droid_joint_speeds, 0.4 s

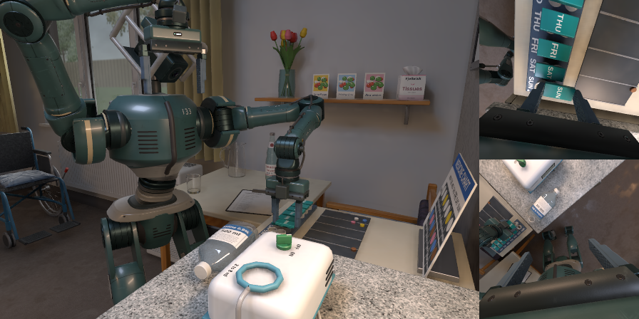R joints 152 20 -110 87 -33 99 -119, 347 -64 1284, 0 0 -100, 0 -100 0, 110. L joints 106 56 -117 120 90 -74 -3, 390 233 919, 1 1 -100, 90 43 1, 55. Torso joints 391. Base. Camera 999 -333 1287, -81 54 -23, 56 83 0

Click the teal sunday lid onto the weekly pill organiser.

[0.00, 0.00, 0.00, 0.00, 0.00, 0.00, 0.00, 0.00, -0.05, -0.06, 0.01, 0.11, -0.06, 0.04, 0.20, 0.60, 0.000, 0.000, 0.000, 0.000]
